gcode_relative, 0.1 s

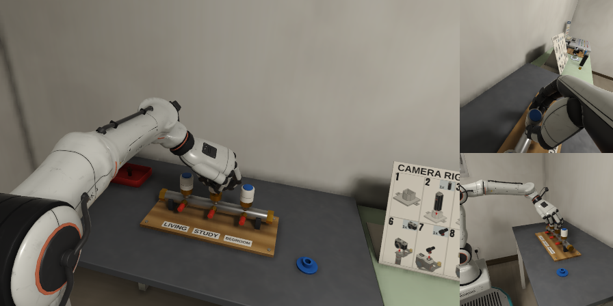R 672 -164 140, 42 -2 -91, -2 -100 1, 31, tips 22 39 176, 34 91 178, 9 92 178, -15 62 79, -32 60 72. Base. Camera -55 -201 595, 90 0 -44, 4 -100 8

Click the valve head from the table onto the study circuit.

G91 G1 X0.1 Y-0.1 Z-2.3 A0.0 B0.0 C0.0 S15.6
